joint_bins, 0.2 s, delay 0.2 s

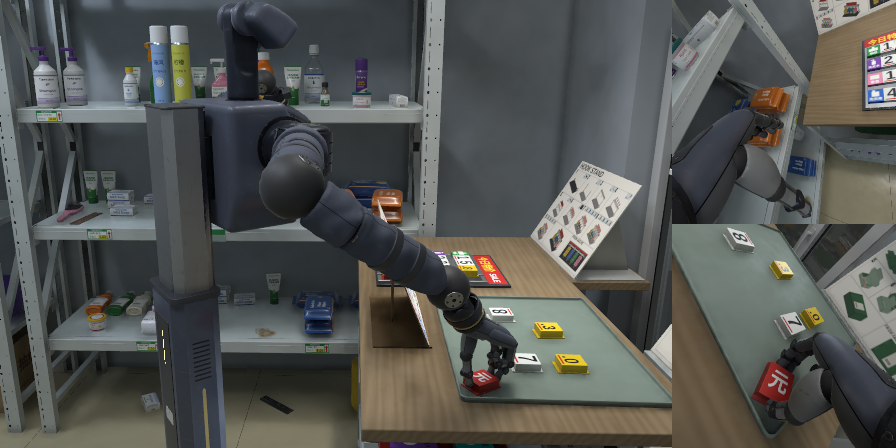R joints 88 128 -125 109 96 -19 -24, 226 -576 28, 1 0 -100, 100 -10 0, 45, tips 15 16 125, 24 75 126, 6 75 126, -10 40 66, -21 39 60. L joints 26 81 7 138 81 -94 47, 384 325 329, 0 0 -100, -100 0 0, 96, tips 15 12 123, 21 -106 124, 4 -106 125, -12 -107 122, -28 -104 102. Torso joints 727. Base. Camera -542 -1226 571, 55 80 -26, 82 -57 0

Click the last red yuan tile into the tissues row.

121 129 141 135 123 123 138 70 131 150 115 127 115 123 128 115 122 128 128 127 128 128 127 127 128 129 128 128 128 128 255 128 128 128 128 128 128 128 128 128 128 128 128 128 128 128 128 128 128 128
